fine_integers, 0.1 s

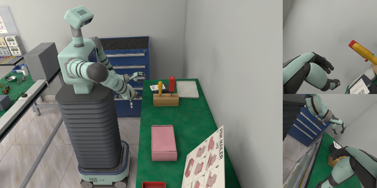R 357 -165 977, 4 14 -99, 29 95 14, 81, tips 13 -10 103, 18 89 104, 4 90 105. L 409 103 1002, 80 19 -57, -56 -13 -82, 26, tips 13 -20 105, 18 -58 105, 3 -59 105. Base. Camera 495 -1242 1745, -7 84 -55, 100 4 -6
35737,-16490,97693,4595,30835,2178,8060,1305,-1042,10330,1811,8867,10378,389,8962,10514,40935,10316,100234,-17905,14167,-7346,2609,1282,-1994,10463,1772,-5839,10504,336,-5888,10500,0,0,0

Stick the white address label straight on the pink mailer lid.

35746,-16524,97681,4593,30833,2178,8060,1309,-1047,10362,1801,8941,10434,327,8921,10562,42083,10880,97154,-17890,14169,-7329,2659,1284,-1941,10455,1769,-5861,10508,337,-5807,10454,3,1,0
